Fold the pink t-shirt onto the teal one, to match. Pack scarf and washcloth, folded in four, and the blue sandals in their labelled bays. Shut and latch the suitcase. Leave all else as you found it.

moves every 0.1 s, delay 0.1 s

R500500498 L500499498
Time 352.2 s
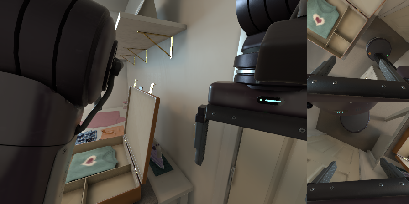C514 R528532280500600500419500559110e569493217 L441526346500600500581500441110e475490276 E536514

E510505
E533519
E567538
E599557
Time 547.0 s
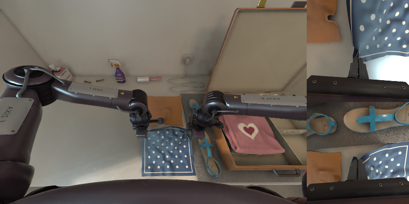C551 R549646316501599514497514401002e611546283 L484646317501599515498515401001e415549307 E500552

R497472497504502500500e503490496 L498472498504502500500e498474499
R497471498504502500500 L498471500504503500500e501472499
R497470498504503499500 L498471502504503500500e499474497
R496470497504504499500 L498470504504504500500e498469495
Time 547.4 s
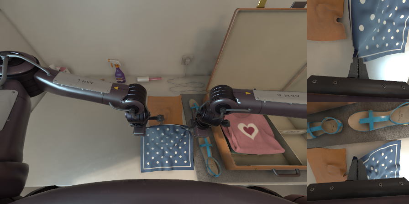C551 R548633315502598520494520402002e613542281 L483633318502598521494521402001e414538307 E500552

R495470497504505499500e497481501 L497469505504505500500e494470493
R495469498505505499500e495472502 L496469506504505499500
R495470497504504499500e493468501 L495470508505504499500
R494471497504504499500e490467501 L494471509505504500500
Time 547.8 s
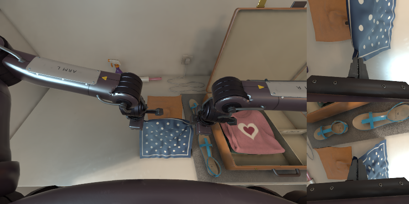C551 R546618314504596527487528405002e611531281 L482618322504596528487528405001e411527303 E500552

R494473497504505499500e488468501 L494473509504505500500
R494475497504505499500e488470499 L494475510504505499500e488483488
R494478496504506500500e487472499 L494478511504505499500e489481486
R493480496503507500500e485473500 L494480512503507500500e489486487
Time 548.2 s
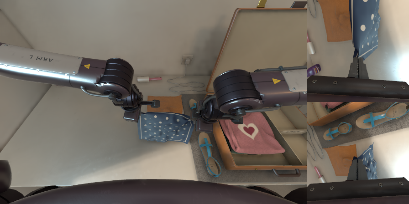C551 R544609313507594532480533408002e606517280 L480609326507594532481533408001e406519297 E500552

R491481497501509500500e480472502 L494481515502509500500
R488482499500510500500e476473503 L494482520501510500500
R486484501500510500500e475477505 L494484525500511500500
R484486502500511500500e473479505 L494485526500511500500
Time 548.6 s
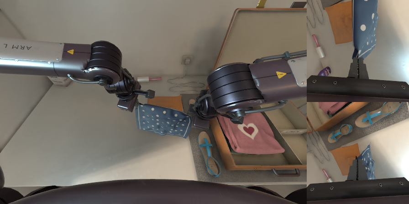C551 R539602313512594532467534412002e596505281 L478601335512594532467534412001e401517293 E500552

R484488503500511500500e471480505 L494488527500510500500
R484490503500510500500e473484506 L495491527500511500500
R484494503500511500500e473487507 L497494526500511500500
R485498503500511501500e472488505 L497497525500511500500
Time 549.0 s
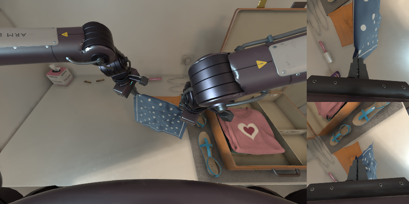C551 R532598315518594529453534419002e584497283 L476597347517594529453534418001e400517293 E500552

R485499503499511501500e475492506 L498499525500512501500
R484499504499512501500e478499509 L499499525500512501500e509506509
R485500504499511501500e480502511 L500499524499510501500
R486500504499509501500 L500499521499509501500
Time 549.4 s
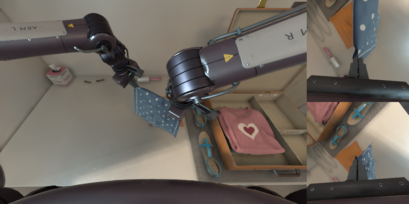C551 R526597317521595524439532427002e574495286 L475597359520595525440532427001e403519295 E500552

R489500503499508501500 L501499516500508500500
R492500502500506501500 L501499511500506500500
L500498506
R499499498
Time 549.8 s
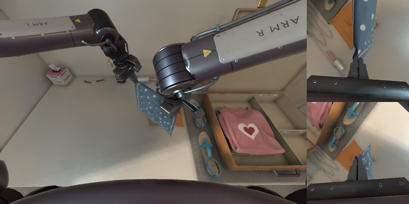C551 R522598318522595522433531433002e570496288 L475597364522595522433531433001e406519297 E500552

R500499498500500500500
hold
hold
L501500499
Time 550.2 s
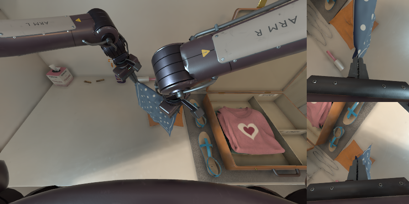C551 R521598318522595522433531433002e570496289 L475597365522595522433531432001e406519297 E500552

R502500499
L502500498
hold
R501500499
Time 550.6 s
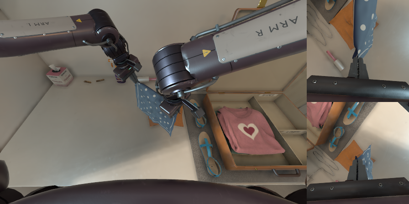C551 R522598318522595522433531433002e570496288 L475597364522595522433531432001e406519297 E500552

L501499499
hold
hold
B500505500
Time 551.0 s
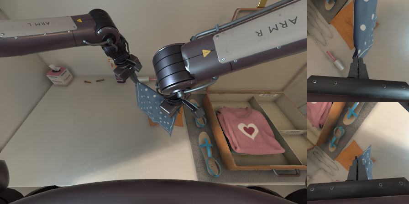C551 R522598319522595522433531433002e570496289 L475597365522595522433531432001e407519297 E500552

B500516501
B500530501
B500541501
B499549502
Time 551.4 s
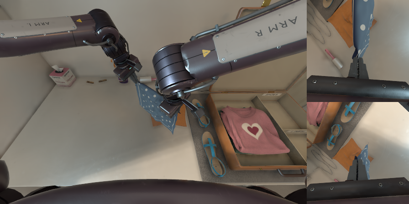C551 R521598319522595522433531432002e567496289 L474597365522595522433531432001e404519297 E500552

B499552503
B500551502
B500545501
B500535501
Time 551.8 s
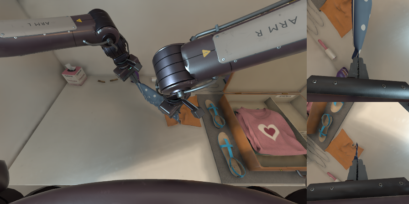C551 R522598319523595522433532433002e572496289 L476597365523595522434532432001e408519298 E500552

B500524501
B500511501
hold
hold
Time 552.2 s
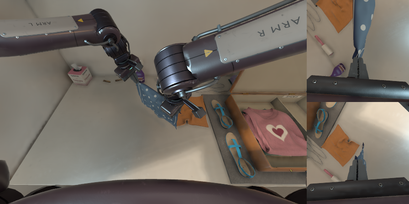C551 R523598319522595522433531433002e572496288 L477597365522595522433532432001e409519298 E500552

hold
hold
hold
hold
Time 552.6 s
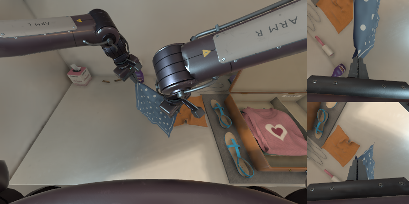C551 R522598319522595522433531433002e570496289 L475597365522595522433531432001e406519297 E500552

hold
hold
hold
hold
